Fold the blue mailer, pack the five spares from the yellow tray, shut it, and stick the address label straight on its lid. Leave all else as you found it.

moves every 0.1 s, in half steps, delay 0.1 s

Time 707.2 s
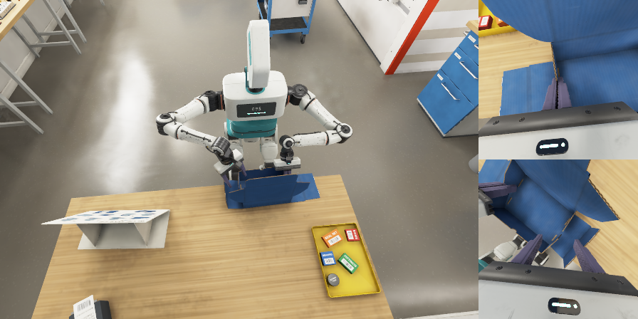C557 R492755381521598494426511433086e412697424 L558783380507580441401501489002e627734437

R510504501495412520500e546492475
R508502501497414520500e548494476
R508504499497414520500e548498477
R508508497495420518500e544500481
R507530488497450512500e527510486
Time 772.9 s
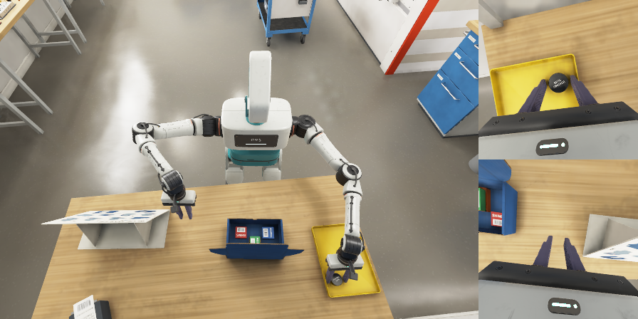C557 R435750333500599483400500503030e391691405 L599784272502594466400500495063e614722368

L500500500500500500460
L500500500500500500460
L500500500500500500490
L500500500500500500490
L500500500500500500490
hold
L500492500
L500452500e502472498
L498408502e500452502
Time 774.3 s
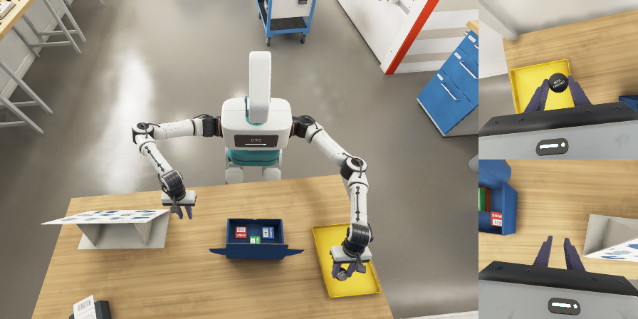C557 R435750333500599483400500503030e391691405 L596761277502594466400500495048e617710371

L425498610502504502500
L405502603e520496517
L384504581504504502500e488492490
L368504564e459488469
L361504558502504500500e443488459
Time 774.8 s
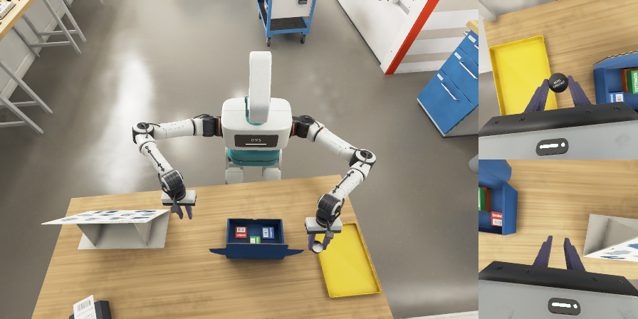C557 R435750333500599483400500503030e391691405 L573759302501594465400500498048e626710377

L361504556e435490458
L363502554500504502500e423490456
L377510553e423492462
L395526553502504502500
L431550538
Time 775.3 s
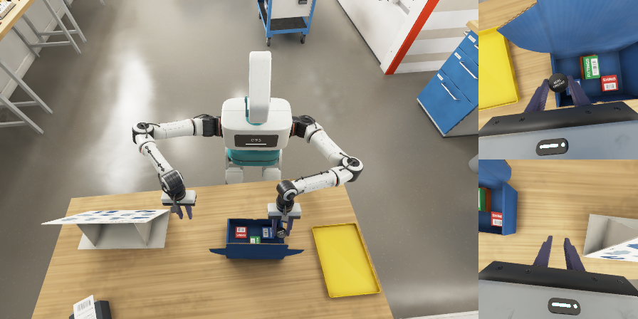C557 R435750333500599483400500503030e391691405 L537761317500594465400501501048e607707366

L470574517
L494578504
L502564500
L500536500
L500514500
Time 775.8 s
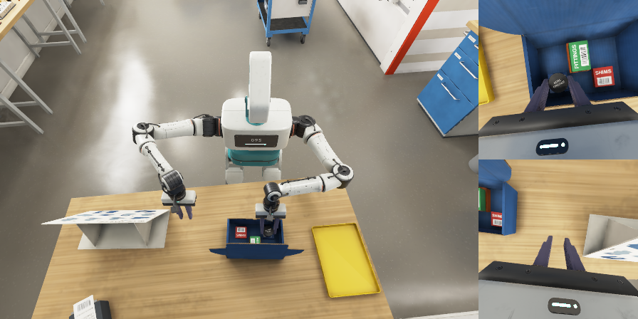C557 R435750333500599483400500503030e391691405 L528777322499594466400500502048e602715363

L500502500
hold
L500500500500500500511
hold
hold
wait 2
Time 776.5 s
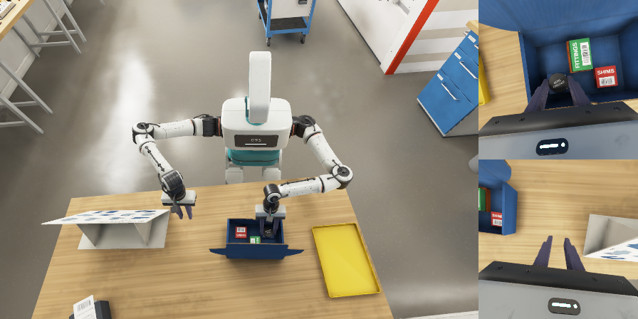C557 R435750333500599483400500503030e391691405 L528779322499594466400500502052e602716363

hold
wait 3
L502464500e502478502
L504410500e498448504
L526392503502500500500
L562416508506500500500
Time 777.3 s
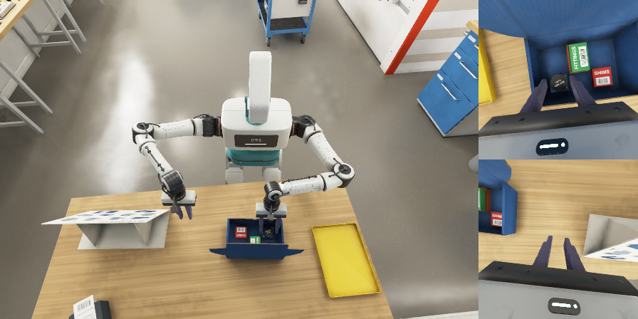C557 R435750333500599483400500503030e391691405 L528770322499594466400500502059e602711363

L598446511510500500500
L620464513512500500500
L632472514512500498500e590498558
L634476514514500498500e584496564
L634476514514500500500
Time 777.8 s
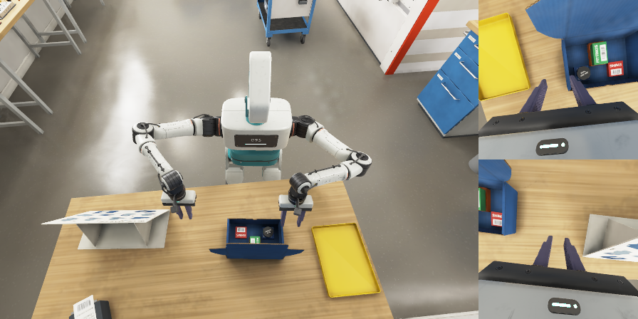C557 R435750333500599483400500503030e391691405 L555755325499596473400500502059e622706375

L634476514514500500500
L598482511510498498500
L542492507
hold
hold
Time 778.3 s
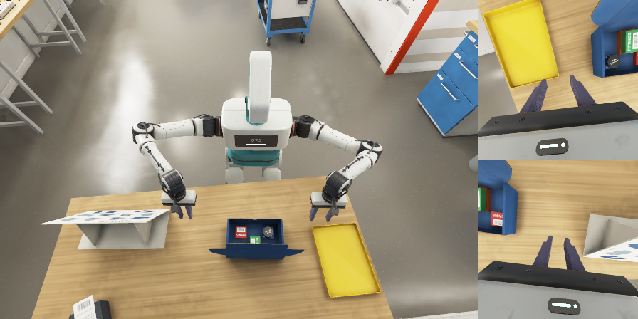C557 R435750333500599483400500503030e391691405 L582750329499598483400499502059e636707388

hold
L502500498500500500500
R502498494500492500520 L500498494500508500491
R511492474498466502500 L493494478498534500500
R521486455494440502500 L489488460496558498500
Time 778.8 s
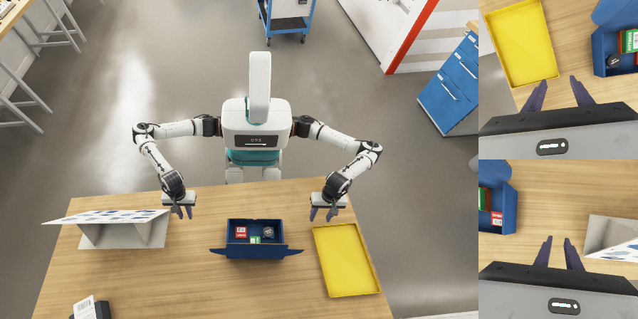C557 R435750333500599483400500501030e392691405 L582749328499598483400500504059e635707388

R525484447494428502500 L487484450494570498500
R523482445494426502500e525494465 L485482452494572498500e482494482
R523482447494426502500e529494463 L487484454494572498500e481492478
R525482447494426502500e531498461 L487482452492572498500e477494477
R525482447492424502500 L485484452492572498500e471498473
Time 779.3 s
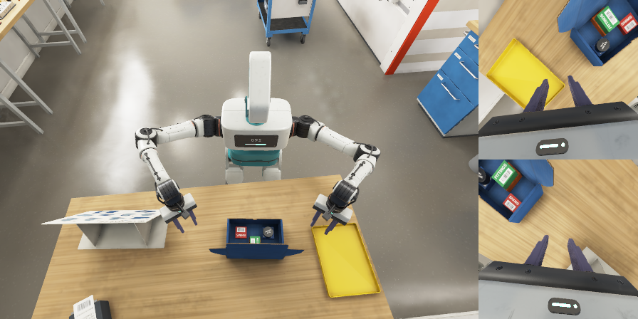C557 R441746319510598482419497441050e398691396 L579745316489598482421503561050e631707382

R525482449492426502500 L485484454492570498500e465494469
R527484451494430502500 L483486456494566498500e459492467
R535490451494434504500 L475490457494562498500e451492463
R557500444496440504500 L449500449496558496500e427490454
R575508444498450504500 L429508448498550496500e409488450
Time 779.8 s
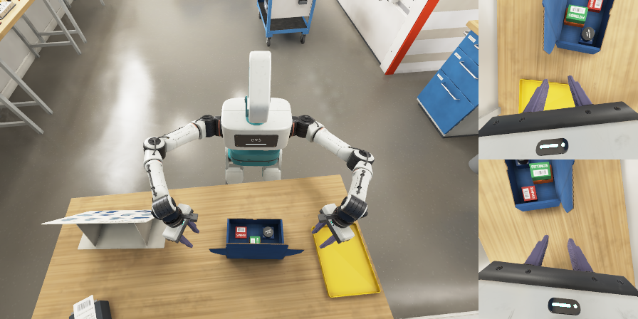C557 R448741305519597487474492404050e410691383 L574741304480597487473507596050e620705374

R569508462500470502500 L431508462500530498500
R554502483504490500500 L447502481502510498500
R546498493504500500500 L454496493504500498500
R542500493504502500500 L458498493504498500500
R524500495 L476500495
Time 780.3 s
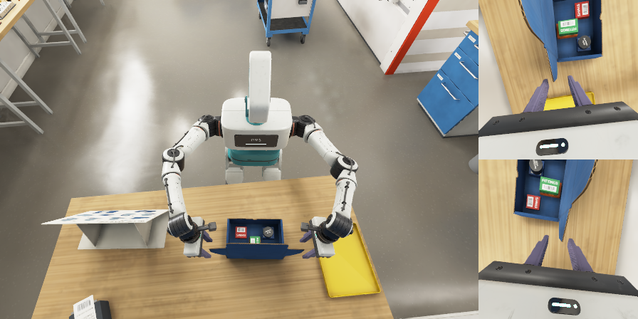C557 R465742297521598494498495400050e430693371 L557742296479598495498505600050e600702364

hold
R500498500500500500500 L500498500500500500500
hold
hold
R500500500500500500460 L500502500500500500460
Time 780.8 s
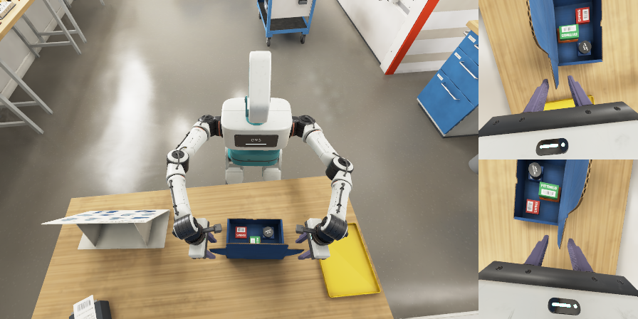C557 R468742296521598496498496400050e434693370 L554742295479598496497504600050e596702363

R500500500500500500460 L500500502500500500460
R500500500500500500460 L500500500500500500460
L500500500500500500460
hold
R500500500500500500467
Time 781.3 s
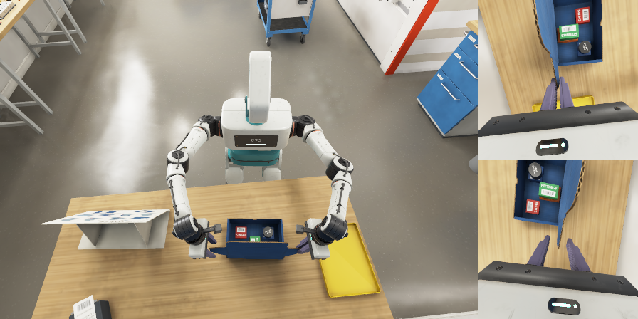C557 R468742296521598496498496400022e434693369 L554742295479598496497504600002e596702363

hold
hold
hold
hold
hold
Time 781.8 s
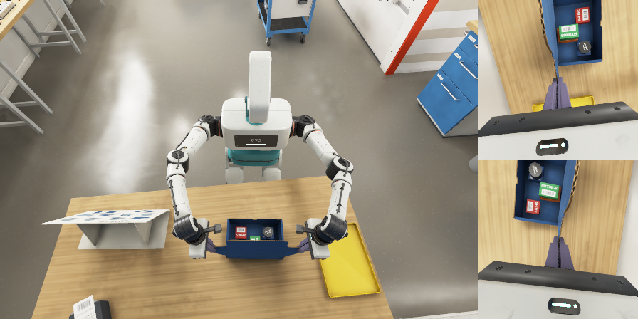C557 R468742296521598496498496400002e434693369 L554742295479598496497504600002e596702363

hold
R500500508502522500500 L498500510504480500500
R503500520504542500500 L497500520506458500500
R507500524504550500500e461482521 L495500526506452500500
R509500524504550500500e469480521 L493500526504452500500
R511500524504550500500e473482523 L489500524504450500500
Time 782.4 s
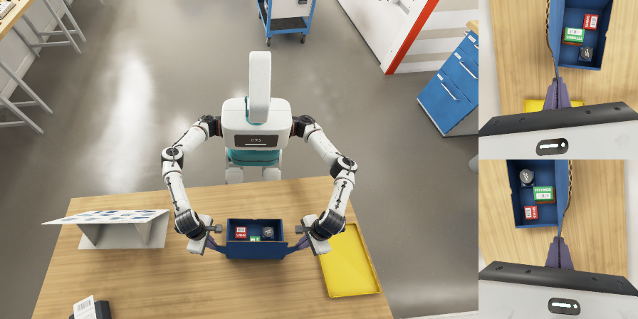C557 R469742300520598493473498404002e427691373 L554742299480598493473501596002e602703365

R511500524502550500500 L487500522502450500500e520496509
R515500522500550500500 L487500522500452500500e518492510
R517502522498550500500 L485502522498452500500e516492510
R519502522498550500500 L483502520498450502500
R519502522498550498500 L481502521498450502500
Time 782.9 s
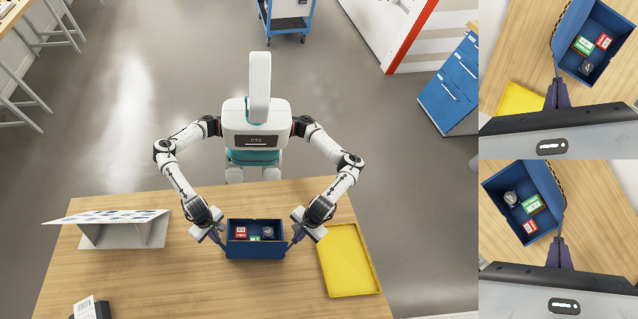C557 R472743306515597483432498427002e420686379 L551743305485597483432502574002e609702368

R521502519496550498500 L480502519496452502500
R520504517494548498500 L478504517494452502500
R522504515494548496500e512472510 L478504517494452504500
R522504515492550496500 L478504515492452504500
R522506515490548496500 L478506515490454506500
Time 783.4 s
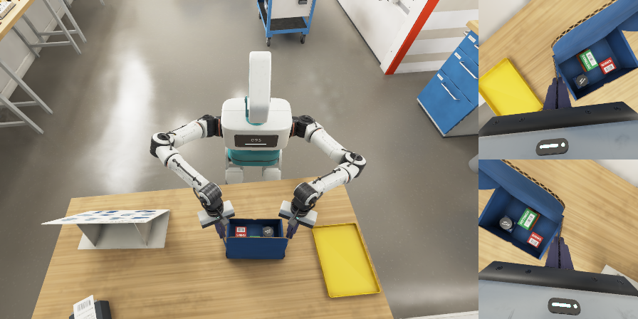C557 R477744311507596473406497466002e420680382 L545743310492596473406503535002e610701369

R522508515488546494500 L478508515486454506500e494490500
R520512517482542492500 L480512519480460509500
R517518520474534495500 L485518522474468509500
R511524524468522495500 L491524524466480505500
R505530526464512499500 L497530526464490503500
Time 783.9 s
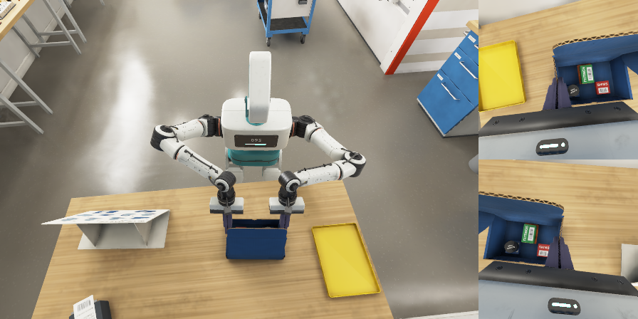C557 R483747316498588452400502508002e422672387 L540747315501588452400498495002e611701369

R499534526462504501500e504482514 L501534526462498501500
R495536524462498505500 L505536524462504499500
R493538522464494507500e510514482 L507536522464506495500
R494536518466494507500e503540462 L506534518466506495500
R498522510478498503500e501536468 L502520510478504497500
